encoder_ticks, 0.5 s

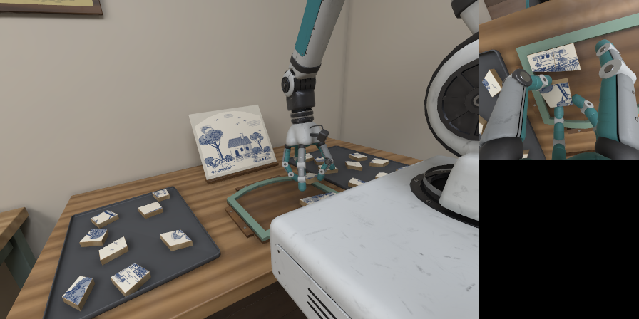R joints 12 20 124 -3 45 -31, 434 -87 72, -17 0 -99, 92 37 -16, 48, tips 0 -33 146, 89 -29 145, 19 25 146, -19 25 146, -92 -30 144. Torso joints 692. Base. Camera -8 317 341, 86 -38 -34, -43 -90 -9
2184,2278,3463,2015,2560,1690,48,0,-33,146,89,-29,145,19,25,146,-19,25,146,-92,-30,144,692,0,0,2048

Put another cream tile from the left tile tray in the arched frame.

2216,2314,3457,1997,2540,1785,33,0,-28,144,89,-29,145,16,22,145,-15,21,145,-92,-30,144,692,0,0,2048
